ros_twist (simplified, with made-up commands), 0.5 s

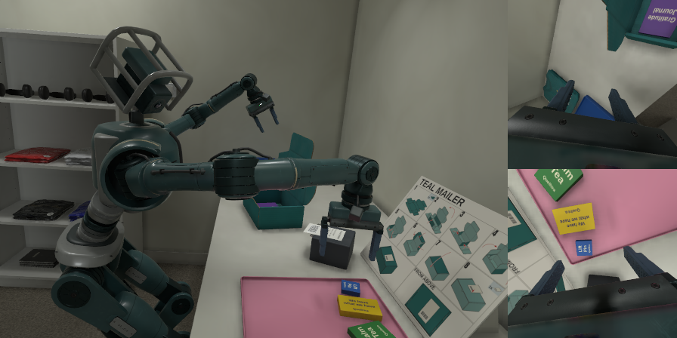R 545 -404 115, -1 0 -100, -96 28 1, 110. L 545 351 318, 50 2 -87, -87 -3 -50, 64. Base. Camera 128 -1064 502, 24 94 -25, 97 -23 7

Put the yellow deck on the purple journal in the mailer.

right_twist: {linear: {x: 0.017, y: -0.119, z: -0.114}, angular: {x: 0.01, y: 0.00, z: -0.11}}
right_gripper: {position: 0.110}
left_twist: {linear: {x: 0.000, y: 0.000, z: 0.000}, angular: {x: 0.00, y: 0.00, z: 0.00}}
left_gripper: {position: 0.064}
cmd_vel: {linear: {x: 0.000, y: 0.000}, angular: {z: 0.000}}
